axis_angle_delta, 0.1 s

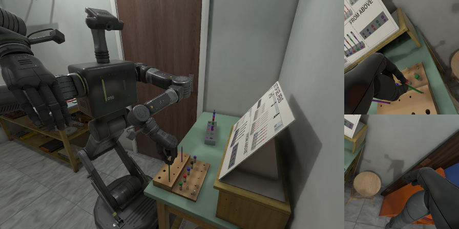R 370 -363 436, 0 0 -100, 100 0 0, 96, tips 15 -12 123, 21 106 124, 4 106 125, -13 107 122, -28 104 102. L 470 -75 145, 8 3 -100, -93 -36 -8, 0, tips 14 -40 124, 17 -55 125, 6 -44 69, -10 -40 61, -21 -40 55. Base. Camera 797 -464 589, -56 72 -42, 79 61 -2

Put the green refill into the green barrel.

right position: 0.0 0.0 0.0
left position: 0.0 0.3 3.6; gripper: 0.1; thumb: 0.1 -0.4 -0.1; index: 0.0 0.3 -0.1; middle: 0.0 0.0 -0.3; ring: 0.0 -0.1 -0.2; little: 0.0 -0.1 -0.2
base: 0.0 0.0 0.0
